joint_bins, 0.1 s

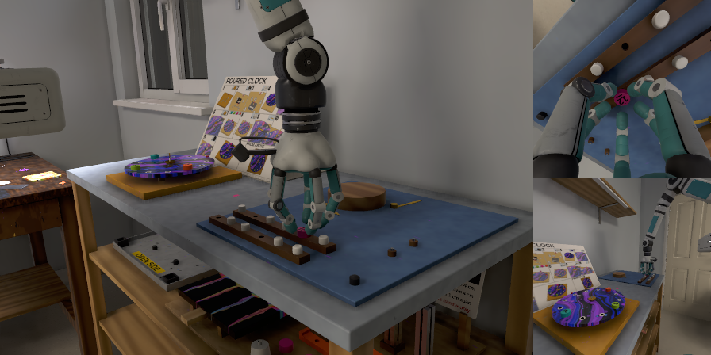R joints 24 41 114 0 25 -24, 486 -192 46, 0 0 -100, 100 -1 0, 34, tips 0 -25 147, 24 -8 147, 15 20 147, -15 20 146, -24 -8 147. Torso joints 803. Base. Camera 19 -708 295, 59 77 -24, 79 -61 -4

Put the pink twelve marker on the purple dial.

128 129 128 128 127 128 40 128 129 128 127 128 128 127 127 128 129 127 128 129 128 128 128 128 128 128
